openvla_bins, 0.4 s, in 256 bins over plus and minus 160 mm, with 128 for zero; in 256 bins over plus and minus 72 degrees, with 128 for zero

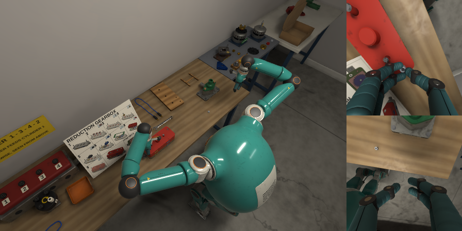R 428 -182 1368, -3 59 81, 56 -66 50, 16, tips 0 -17 145, 12 16 147, -12 16 146. L -151 209 1217, -2 59 81, 17 80 -57, 0, tips 0 9 144, 12 -11 147, -12 -3 144. Base. Camera 1195, 2 -59 -81

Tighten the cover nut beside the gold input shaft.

128 128 128 128 128 128 32 128 128 128 128 128 128 128 128 128 128 128 128 128 129 130 0 128 131 129 128 125 129 128 127 128 128 128 128
